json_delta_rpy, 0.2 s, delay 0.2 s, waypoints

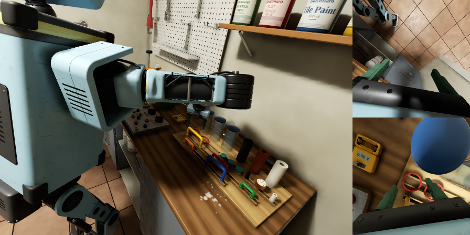R 467 -394 68, 20 1 -98, 7 -100 0, 74. L 254 448 200, 0 -1 -100, 0 100 -1, 110. Base. Camera -287 -562 538, 81 31 -50, 42 -90 12

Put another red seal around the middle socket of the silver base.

{"right": {"position": {"x": 0.0, "y": 0.0, "z": -20.0}, "rotation": {"roll": -0.1, "pitch": 0.1, "yaw": -0.2}}, "left": {"position": {"x": -0.3, "y": 0.5, "z": -1.1}, "rotation": {"roll": 0.5, "pitch": 0.0, "yaw": -0.1}}, "base": {"forward": 0.1, "left": 0.4, "turn_left": 0.0}}
